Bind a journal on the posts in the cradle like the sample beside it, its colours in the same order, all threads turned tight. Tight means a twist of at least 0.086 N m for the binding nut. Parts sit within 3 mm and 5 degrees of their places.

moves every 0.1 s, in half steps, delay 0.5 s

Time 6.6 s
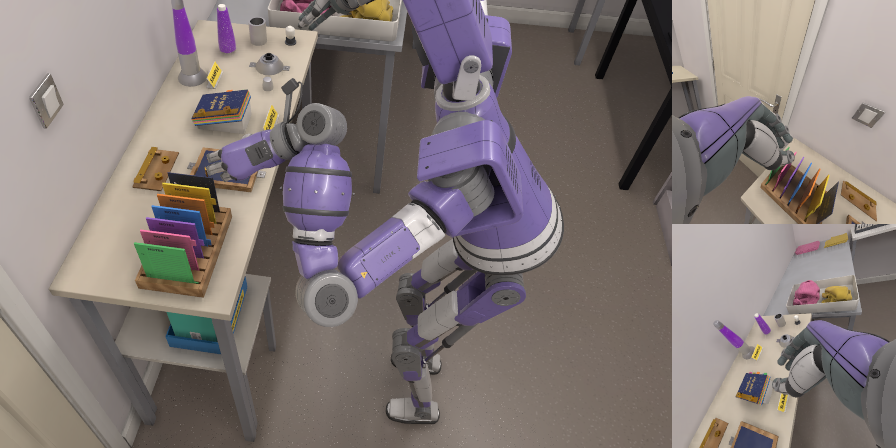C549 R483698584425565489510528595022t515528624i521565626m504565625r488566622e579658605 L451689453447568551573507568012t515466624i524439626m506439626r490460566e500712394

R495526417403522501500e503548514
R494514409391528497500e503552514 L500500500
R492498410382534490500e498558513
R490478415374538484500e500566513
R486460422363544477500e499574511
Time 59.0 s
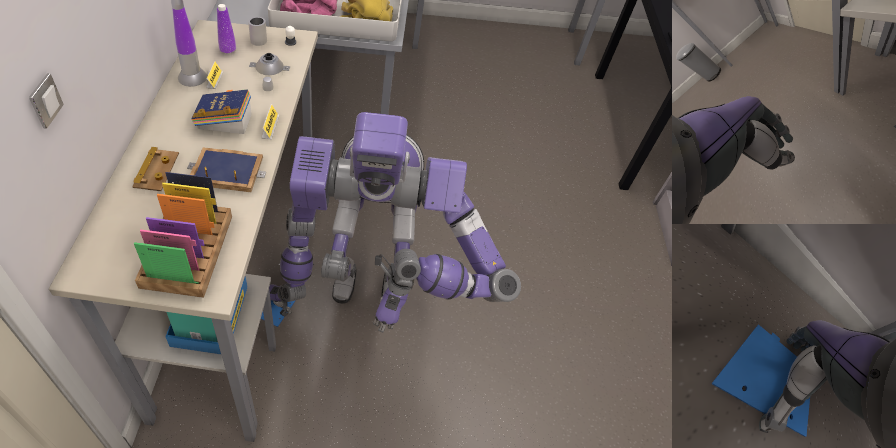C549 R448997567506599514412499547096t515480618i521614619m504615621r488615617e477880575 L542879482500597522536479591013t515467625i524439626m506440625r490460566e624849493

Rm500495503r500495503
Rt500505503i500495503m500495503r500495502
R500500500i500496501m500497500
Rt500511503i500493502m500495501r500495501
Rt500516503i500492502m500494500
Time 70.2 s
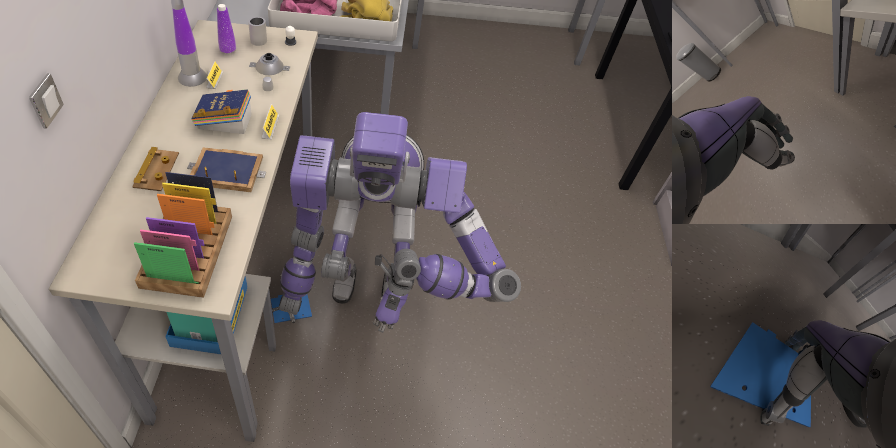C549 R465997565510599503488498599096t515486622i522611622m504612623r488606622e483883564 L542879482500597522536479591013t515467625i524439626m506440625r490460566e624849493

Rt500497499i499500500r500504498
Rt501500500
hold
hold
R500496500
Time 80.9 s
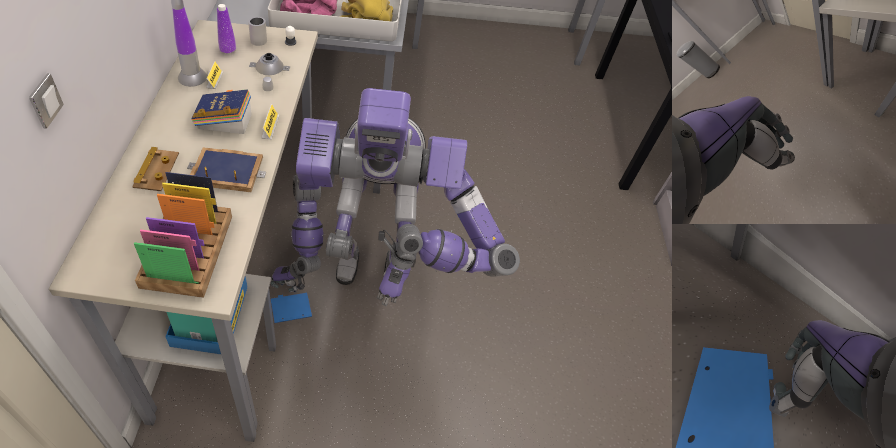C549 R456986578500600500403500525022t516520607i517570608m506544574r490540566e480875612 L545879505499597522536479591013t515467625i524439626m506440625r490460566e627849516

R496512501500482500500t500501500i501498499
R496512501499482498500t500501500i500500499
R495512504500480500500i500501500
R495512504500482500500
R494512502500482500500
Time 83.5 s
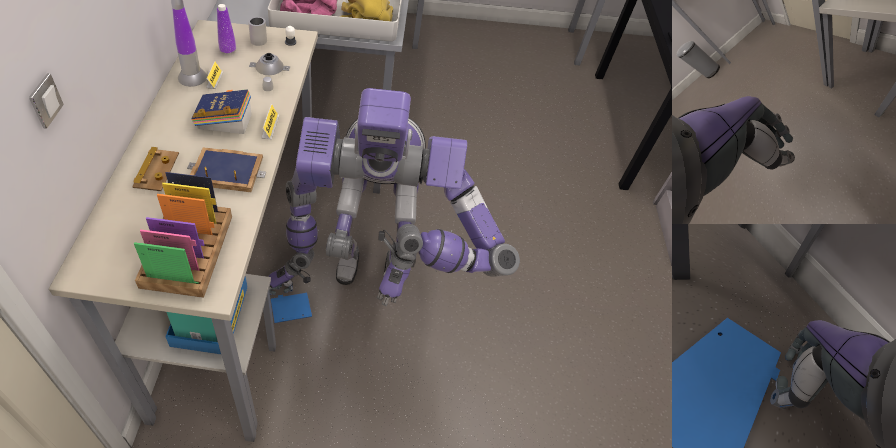C549 R452995580500600500402500479017t517524606i517570608m506544574r490540566e476876607 L545879505500597522536479591013t515467625i524439626m506440625r490460566e627849516

R500518500
R499512498
R499506498
R500504500
Rt500502501i500498501
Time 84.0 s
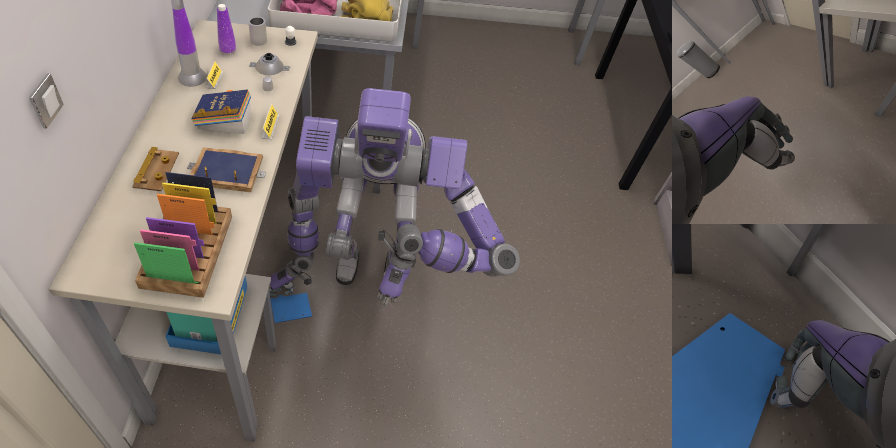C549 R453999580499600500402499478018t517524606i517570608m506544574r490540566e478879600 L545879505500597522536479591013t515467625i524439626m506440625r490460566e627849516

Rt500504501i500496501
hold
Ri500496501
R502504499501500502500i500496501
Ri500496501
Rt500500501i500496501
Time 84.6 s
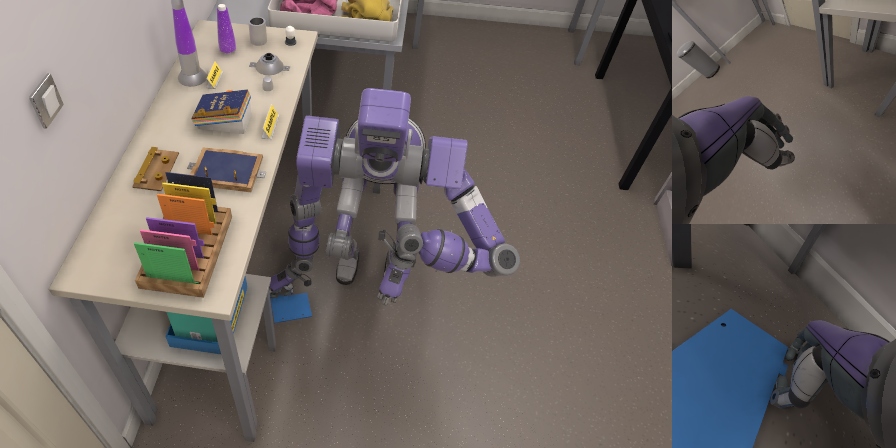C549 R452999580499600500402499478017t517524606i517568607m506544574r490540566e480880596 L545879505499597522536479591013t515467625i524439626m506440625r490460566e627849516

Ri500495501
hold
Ri501495500
Ri501495500
hold
Ri500496501
Ri500496501
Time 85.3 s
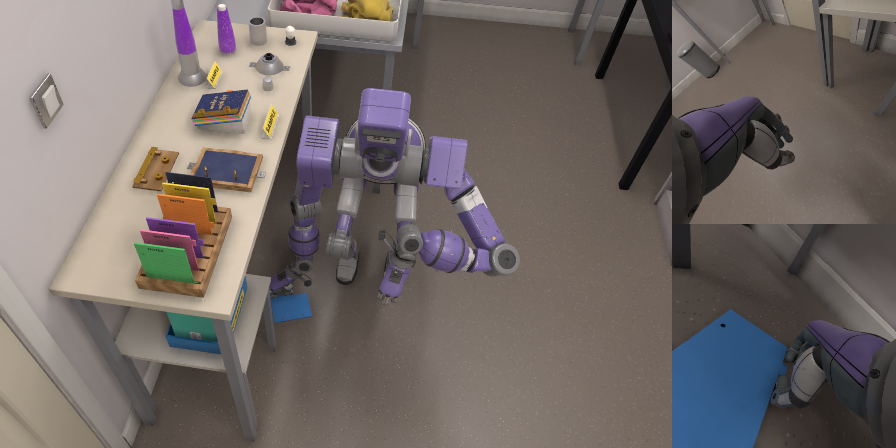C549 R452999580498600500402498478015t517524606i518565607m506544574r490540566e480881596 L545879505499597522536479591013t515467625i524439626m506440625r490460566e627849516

Ri500496501
Ri500495501
hold
Ri501495500
Ri501495500
hold
Ri500495500
hold
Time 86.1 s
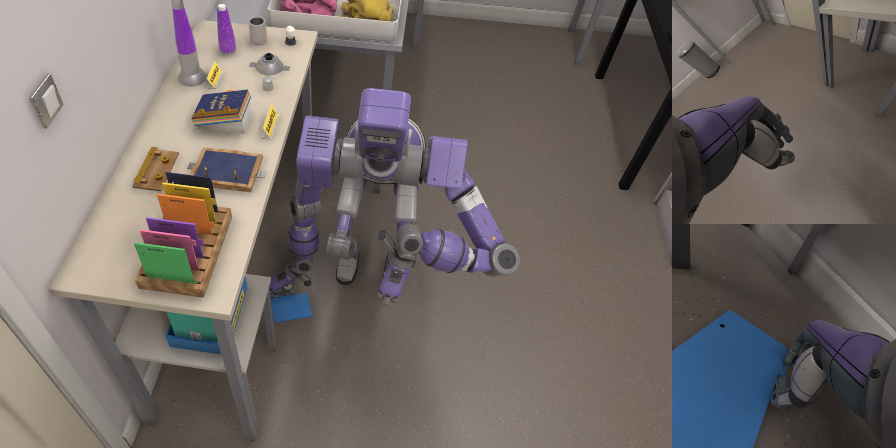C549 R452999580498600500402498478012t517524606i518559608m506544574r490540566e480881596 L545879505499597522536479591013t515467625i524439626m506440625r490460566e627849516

hold
Ri501495500
hold
Ri500498500
Rt500503500i500498499
Rt500506498i501495497m500500497r500500497
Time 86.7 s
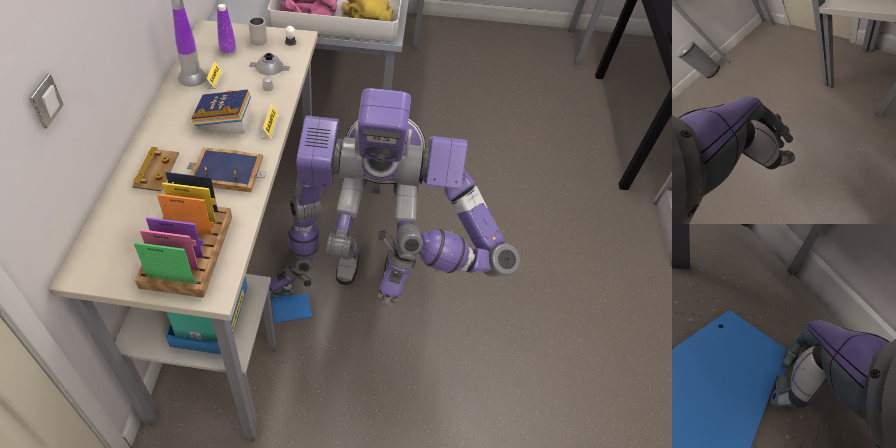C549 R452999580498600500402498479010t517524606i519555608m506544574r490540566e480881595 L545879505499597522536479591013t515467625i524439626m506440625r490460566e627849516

Rt500508498i501493496
Rm500500497r500500497
Rm500500497r500500497
R498504501500500500500i502490496m500500497
Rm500500497r500501497
hold
Rm500500497r500501497
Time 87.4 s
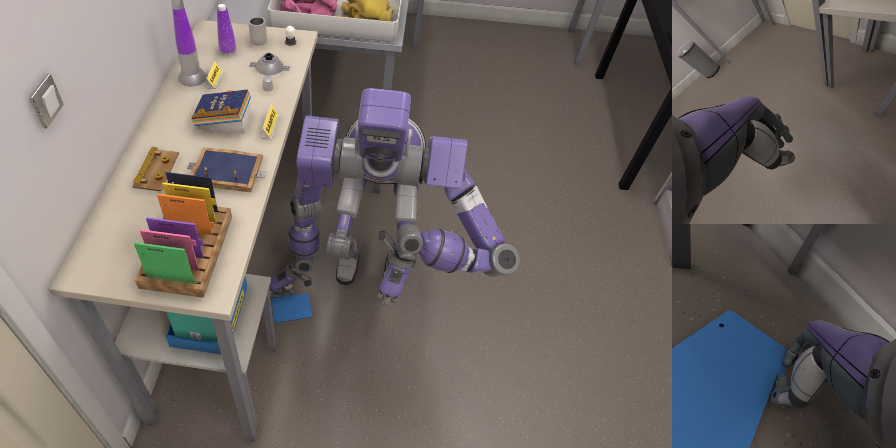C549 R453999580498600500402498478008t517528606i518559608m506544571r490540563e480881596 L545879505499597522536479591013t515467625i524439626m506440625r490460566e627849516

hold
R499502498m500500497r500501498
R499500498504500501500
R499496498507500502500
R499492498507500502500t500504497m500501499r500501499
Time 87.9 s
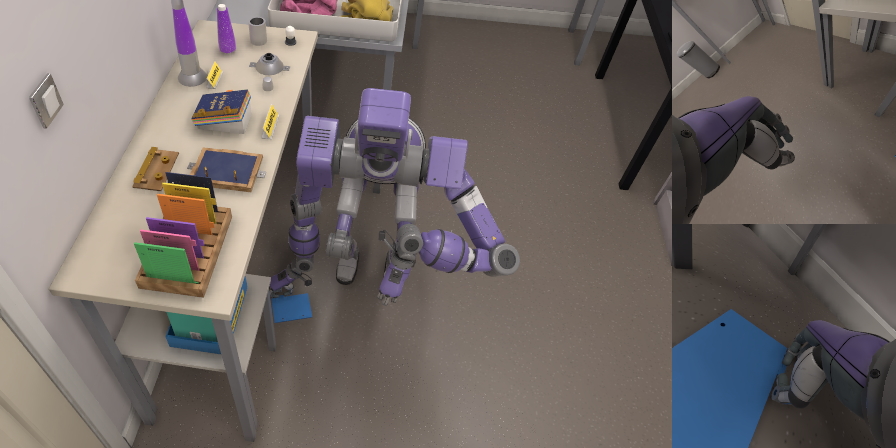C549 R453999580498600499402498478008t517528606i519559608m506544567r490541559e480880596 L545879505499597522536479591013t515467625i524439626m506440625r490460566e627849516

R499490498507500502500
R499488498511500502500r500501499
R499486498514500504500
R499484498514500504500
R501484496514500504500
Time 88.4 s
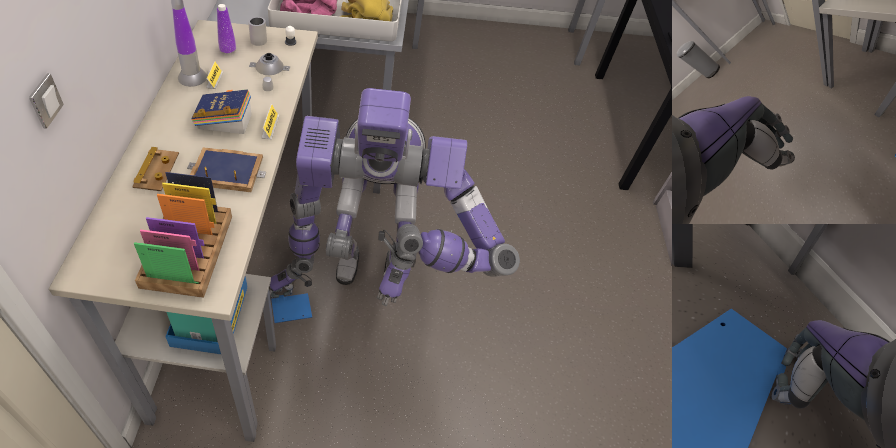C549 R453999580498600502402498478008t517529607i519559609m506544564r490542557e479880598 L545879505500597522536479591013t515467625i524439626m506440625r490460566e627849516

R501484496514500504500
R501486497514500504500
R501488497511500502500
R501492497507500502500
hold
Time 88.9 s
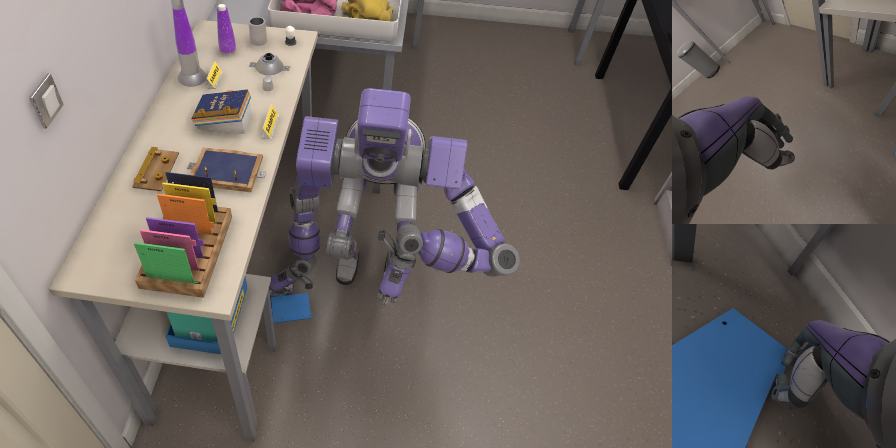C549 R452996579495599514403498478008t518529607i519559609m506545563r490543556e479879603 L545879505500597522536479591013t515467625i524439626m506440625r490460566e627849516

R500500500502500499500
hold
hold
R501498497503500501500
R501494497504500501500
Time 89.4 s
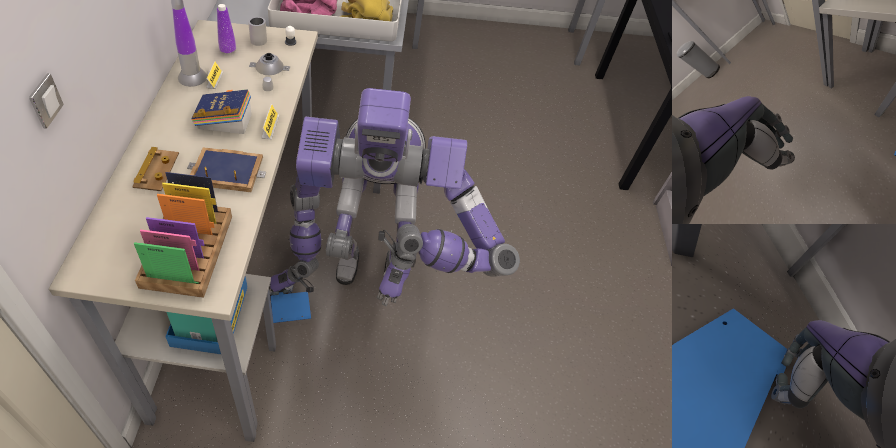C549 R452993579493597523403498478008t518529607i519559609m506545563r490543556e479878604 L545879505500597522536479591013t515467625i524439626m506440625r490460566e627849516

R501488496510500503500
R500484494514500504500
R503482490518502504500
R502480489520502504500
R504480488523500505500
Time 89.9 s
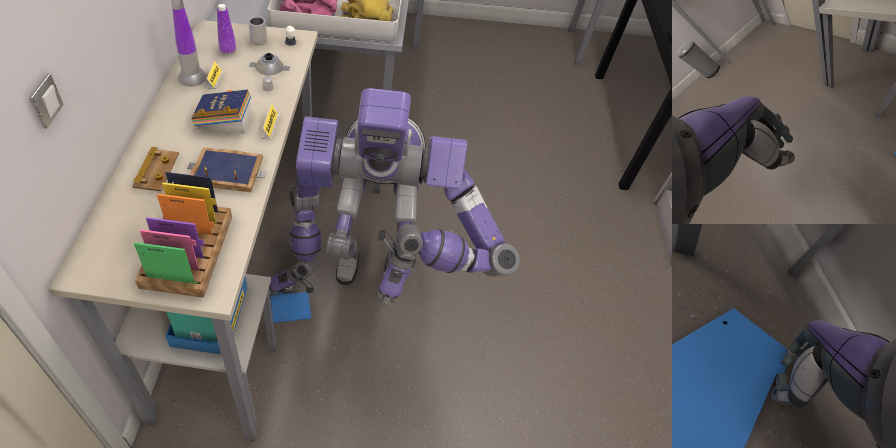C549 R453993579493597525403498478008t518529607i519559609m506545563r490543556e479878604 L545879505500597522536479591013t515467625i524439626m506440625r490460566e627849516

R502480489523500505500
R502480487523500505500
R501480485523500505500
R503480484521500506500
R504482486521500506500
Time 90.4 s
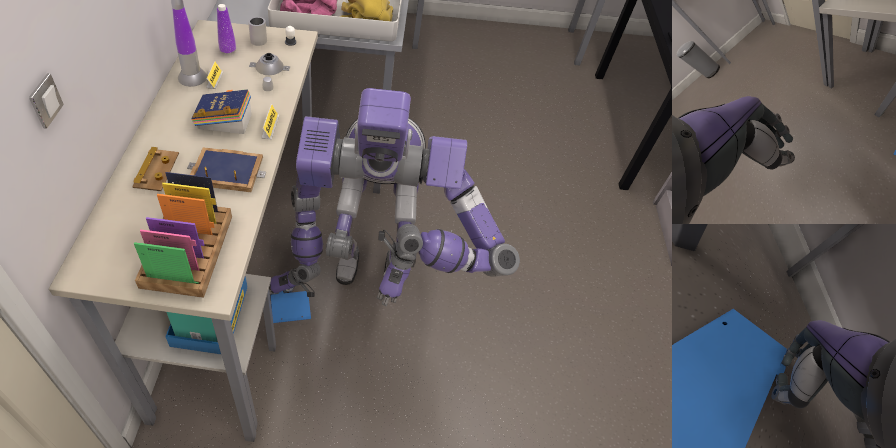C549 R453988577489591540402498478008t518529607i519559609m506545563r490543556e480879602 L545879505500597522536479591013t515467625i524439626m506440625r490460566e627849516

R504484486523500505500
R503484484523500505500
R503482484520500504500t499504497i502489494
R502482489518500504500
R500482494514502504500e494500483
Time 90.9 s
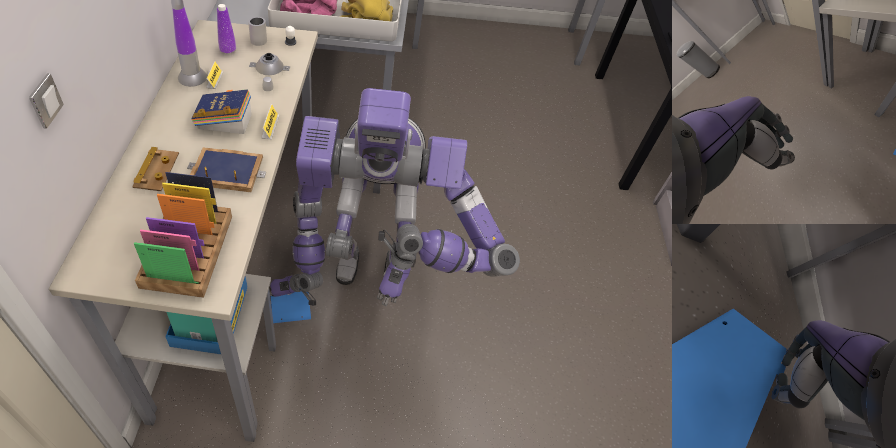C549 R453983575486582556403498478008t518529607i519559609m506545563r490543556e482881595 L545879505500597522536479591013t515467625i524439626m506440625r490460566e627849516

R499480498510500503500
R498480501506500500500
R499480504504500501500
R497480503504500501500
R496478506
